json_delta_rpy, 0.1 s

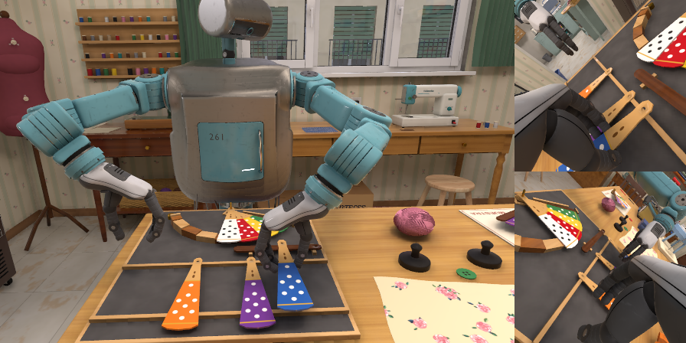R 580 -159 103, 1 0 -100, -1 100 0, 42, tips 15 18 125, 21 75 126, 4 76 125. L 615 110 56, 0 0 -100, -1 100 0, 26, tips 15 -22 125, 22 -62 125, 4 -65 126. Base. Camera 1112 49 385, -95 3 -30, 3 100 -1

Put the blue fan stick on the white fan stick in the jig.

{"left": {"position": {"x": -11.4, "y": -6.5, "z": 2.1}, "rotation": {"roll": 0.0, "pitch": -0.3, "yaw": -1.0}, "grip": 0.12}}
